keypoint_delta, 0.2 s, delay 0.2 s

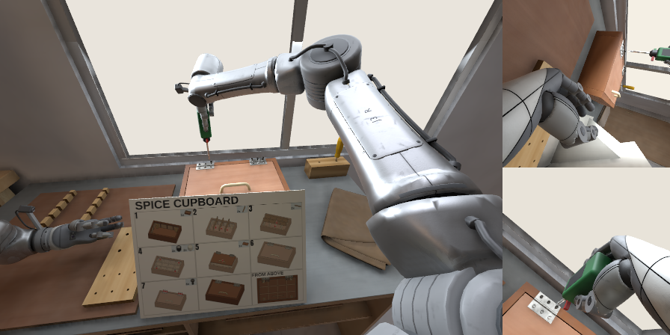R -178 306 713, -5 100 -1, -28 -1 96, 36, tips 15 27 133, 25 79 135, 6 79 135, -11 46 60. L -401 457 372, 94 -33 -5, -28 -69 -66, 24, tips 15 -30 134, 26 -70 135, 6 -70 136, -11 -44 71. Base. Head -26 35. Camera 593, 0 58 82, 100 0 0

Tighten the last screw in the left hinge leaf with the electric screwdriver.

R505499501495500514506500486t508530490i499484496m500486496r500499501 L500500500501503503499497497t500500500r500500500 B500500500
